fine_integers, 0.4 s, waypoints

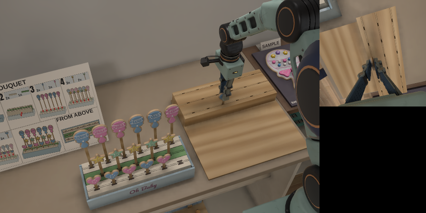R 575 -23 113, 0 -1 -100, 100 1 0, 13. Base. Camera -210 452 1095, 62 -18 -76, -32 -95 -3
57457,-2347,11265,22087,22214,-70,1287,0,0,0

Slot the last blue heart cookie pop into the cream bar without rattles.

57450,-2338,10964,22115,22226,-29,691,-28,36,-7
